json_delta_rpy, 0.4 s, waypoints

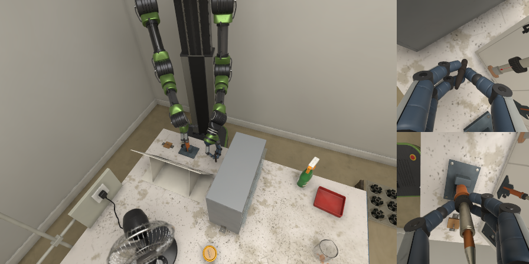R 537 42 916, 6 -1 -100, 99 9 6, 20, tips 0 -19 145, 12 18 146, -12 18 146. L 624 238 884, 40 21 -89, 62 -78 9, 0, tips 0 9 146, 12 -11 147, -12 -3 144. Base. Camera 1328 386 1915, -64 -21 -74, -20 97 -10

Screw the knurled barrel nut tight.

{"right": {"position": {"x": 1.1, "y": 0.6, "z": 0.0}, "rotation": {"roll": 0.9, "pitch": 1.9, "yaw": -63.4}, "grip": 0.05, "thumb": {"thumb_x": 0.0, "thumb_y": 6.7, "thumb_z": -2.1}, "index": {"index_x": 0.0, "index_y": -3.5, "index_z": -1.0}, "middle": {"middle_x": 0.0, "middle_y": -4.5, "middle_z": -2.0}}, "left": {"position": {"x": -0.3, "y": -0.7, "z": 0.6}, "rotation": {"roll": 0.1, "pitch": 0.0, "yaw": 0.0}, "thumb": {"thumb_x": 0.0, "thumb_y": -5.7, "thumb_z": -2.2}, "index": {"index_x": 0.0, "index_y": 12.2, "index_z": -4.9}, "middle": {"middle_x": 0.0, "middle_y": 0.4, "middle_z": 0.2}}, "base": {"forward": 0.1, "left": 0.0, "turn_left": 0.0}}
